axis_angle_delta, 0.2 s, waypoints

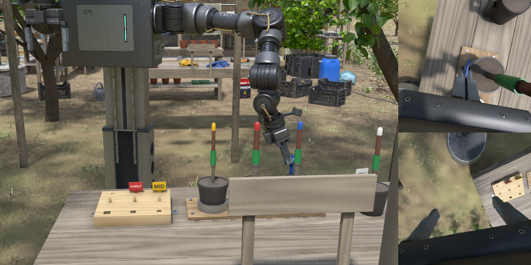R 369 -115 487, 0 0 -100, 0 100 0, 110. L 388 674 141, -8 37 -93, 98 20 0, 2. Base. Camera 1736 555 588, -96 -12 -26, -13 99 0

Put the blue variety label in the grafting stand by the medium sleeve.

right position: 0.0 -0.1 -0.1
left position: 0.1 -0.1 -0.6; rotation: 0.47 -0.67 -0.57 0.1; gripper: 0.0
base: 0.0 0.0 0.0
